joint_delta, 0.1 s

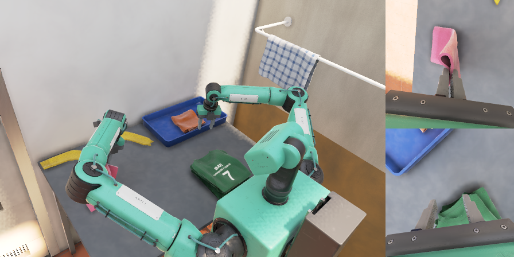R joints 112 48 -106 99 -80 85 -101, 616 -271 186, 9 0 -100, -50 -87 -5, 50. L joints 112 29 -115 79 -79 92 -135, 686 240 173, 0 28 -96, 0 -96 -28, 5. Torso joints 537. Base. Camera -193 639 1100, 56 -57 -61, -66 -75 9

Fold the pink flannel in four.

L484457490489487507528499 B500500500
